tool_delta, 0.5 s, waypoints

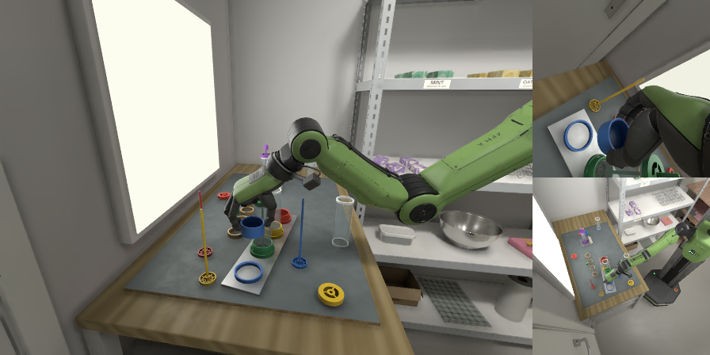R -31 268 481, -1 96 29, -100 1 -5, 48, tips 15 14 124, 24 77 126, 6 77 125, -10 43 56. Base. Camera 412, 0 32 95, 100 0 0

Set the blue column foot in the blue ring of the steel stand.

R542514573497500491485t501518497i499491499m500490498r500500500 B500500500
